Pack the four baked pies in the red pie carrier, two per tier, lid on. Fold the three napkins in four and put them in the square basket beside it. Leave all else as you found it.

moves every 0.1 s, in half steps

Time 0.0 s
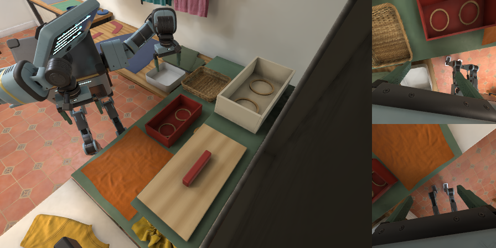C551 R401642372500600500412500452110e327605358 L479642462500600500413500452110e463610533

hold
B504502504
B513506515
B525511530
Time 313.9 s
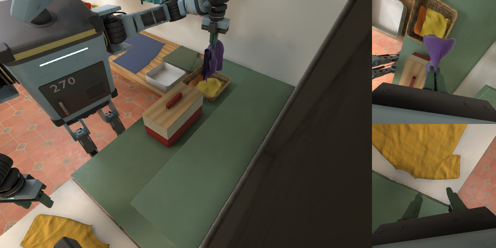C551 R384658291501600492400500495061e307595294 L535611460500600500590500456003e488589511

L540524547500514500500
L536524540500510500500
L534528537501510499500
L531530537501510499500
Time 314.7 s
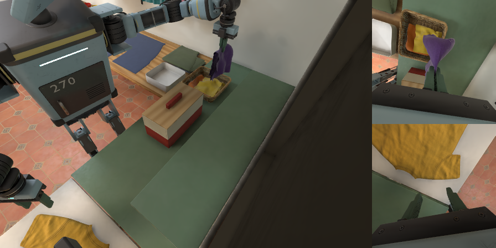C551 R384658291501600492400500495061e307595294 L550625476500600500582500443003e486591514

L523540528499508499500
L519542523500508500500
L515542516
L510542508
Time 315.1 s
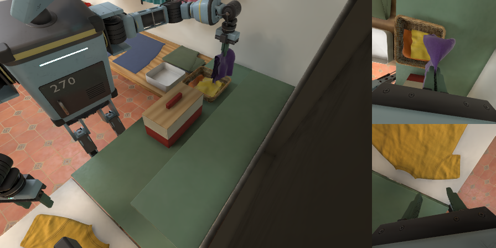C551 R384658291501600492400500495061e307595294 L554634480500600500580500440003e485592515

L506542503
L501540501
L500534500
L499524499
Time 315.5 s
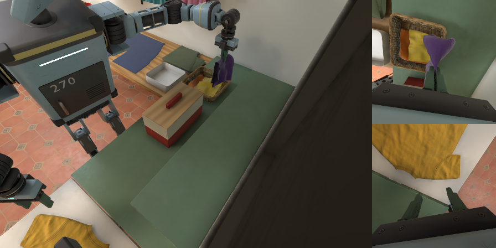C551 R384658291501600492400500495061e307595294 L554642481500600500580500440003e485593515

L500512500
L500504500
L500500500
hold
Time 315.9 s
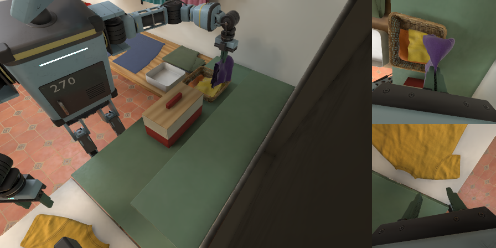C551 R384658291501600492400500495061e307595294 L554644481500600500580500440003e485593515

hold
hold
L500498500
hold
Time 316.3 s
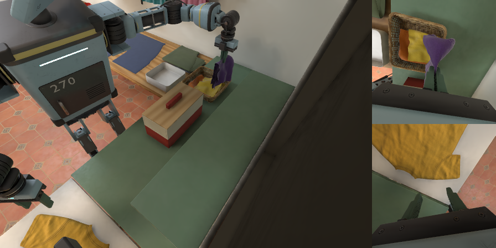C551 R384658291501600492400500495061e307595294 L554643481500600500580500440003e485593515

hold
hold
hold
L504506499
L507512496
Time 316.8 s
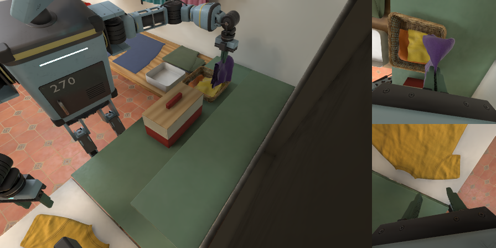C551 R384658291501600492400500495061e307595294 L555644480500600500580500440003e485593515

L510518493
L512524492
L510526493
L507526496
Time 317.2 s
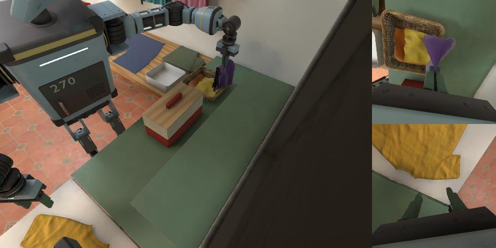C551 R384658291501600492400500495061e307595294 L557649479500600500580500440003e487594513

L503526497
L497526500
L491522505499500499500
L485518511
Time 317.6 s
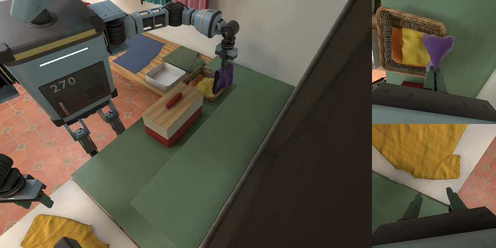C551 R384658291501600492400500495061e307595294 L556655480501600500580499440003e486594514

L479512516499500499500
L477506519497500497500
L475504520
L474506519499500499500
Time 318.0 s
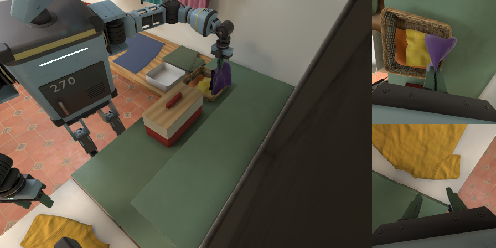C551 R384658291501600492400500495061e307595294 L551656484503600498580497440003e482593519

L474506519499500499500
L475506517497500497500
L475506517
L475508517499500499500
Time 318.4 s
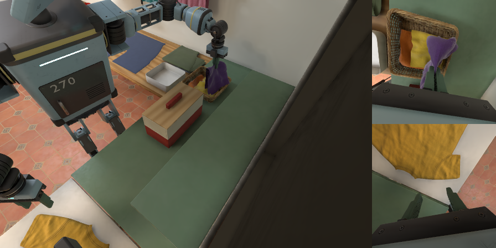C551 R384658291501600492400500495061e307595294 L545658488504600497580495440003e476592525

L477512519499500499500
L479518516497500497500
L481520515497500497500
L481522515497500497500
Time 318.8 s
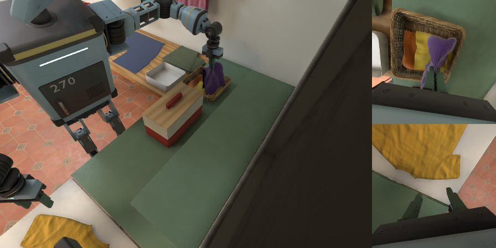C551 R384658291501600492400500495061e307595294 L541662491506600495580492440003e471590529

L482522513497500497500e481504515
L482522513497500497500
L482520513497500497500
L480524513499500499500
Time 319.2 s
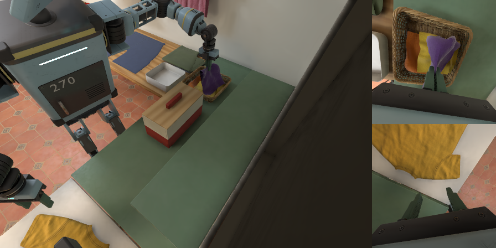C551 R384658291501600492400500495061e307595294 L536667494508599493580489440003e467590532

L482522513499500496500
L482522513499500496500
L482522513497500497500
L482522513497500497500
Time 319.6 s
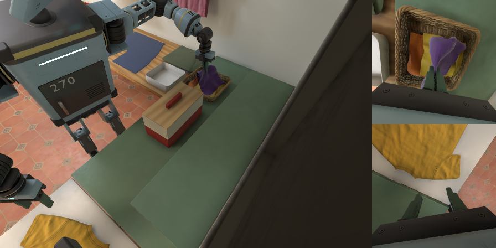C551 R384658291501600492400500495061e307595294 L533672497511599492579486441003e463589535

L484522512497500497500
L487520509
L488520508499500499500
L488520508497500497500
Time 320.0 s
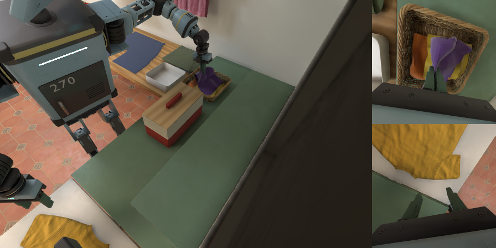C551 R384658291501600492400500495061e307595294 L530676499513599490579484441003e460589536

L487520509
L487520509499500499500
L488520508499500499500
L490520509497500497500
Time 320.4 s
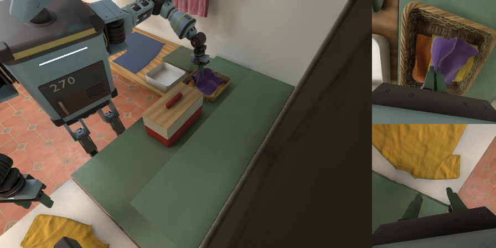C551 R384658291501600492400500495061e307595294 L527681501514598489579482441003e459589537

L488522511
L487520509500500497500
L488520508500500497500
L490520507497500497500e494506503
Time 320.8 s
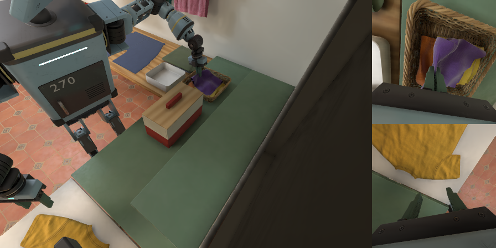C551 R384658291501600492400500495061e307595294 L524685503516598488578480441003e458588537

L493516507e494508503
L494510505
L497506503
hold
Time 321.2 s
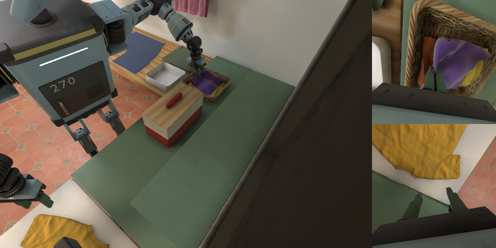C551 R384658291501600492400500495061e307595294 L523687504517598487578479441003e457589538

hold
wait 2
L499502501
L499506501
L500510500
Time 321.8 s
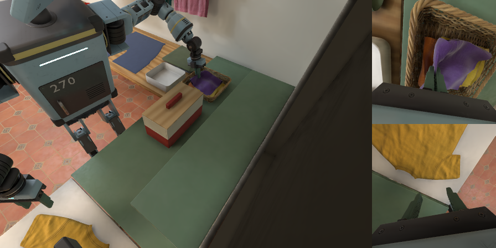C551 R384658291501600492400500495061e307595294 L523688504517598487578479441003e457589538

L500512500
L500510500
L499508501
hold
